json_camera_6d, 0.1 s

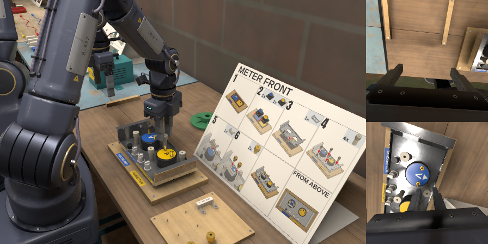R -54 35 992, 0 87 49, 61 -39 69, 25. L -256 -116 1118, 1 87 49, 53 41 -74, 110. Base. Camera 595, 0 -87 -49
{"right": {"position": [-0.054, 0.035, 0.992], "rotation": [-0.792, -0.299, 0.532, 0.611, -0.385, 0.692], "gripper": 0.025}, "left": {"position": [-0.256, -0.116, 1.118], "rotation": [0.848, -0.266, 0.459, 0.530, 0.413, -0.740], "gripper": 0.110}, "base": [0.000, 0.000, 0.000]}

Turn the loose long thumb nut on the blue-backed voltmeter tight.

{"right": {"position": [-0.054, 0.035, 0.993], "rotation": [-0.987, -0.075, 0.143, 0.161, -0.484, 0.860], "gripper": 0.025}, "left": {"position": [-0.256, -0.116, 1.118], "rotation": [0.848, -0.266, 0.459, 0.530, 0.414, -0.740], "gripper": 0.110}, "base": [0.000, 0.000, 0.000]}
